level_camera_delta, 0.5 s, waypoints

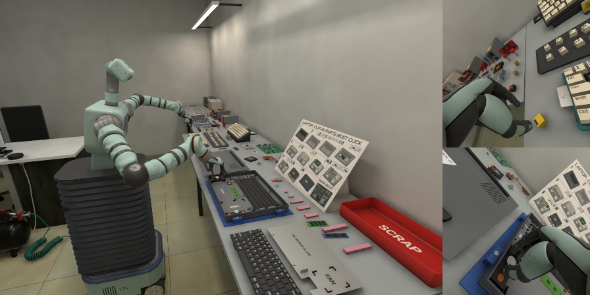R -35 499 1048, 1 100 1, 96 -2 28, 18, tips 12 24 105, 18 55 106, 3 54 106. L -282 462 1930, 0 100 1, -67 0 -74, 17, tips 13 -19 104, 13 -60 105, 5 -37 63. Base. Camera 534, -1 32 95, 100 3 0

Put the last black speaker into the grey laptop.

R500493500500500500509t501494499i500503499m500503499 L500508499500500500501t501501500i500500500m500500499 B500500500
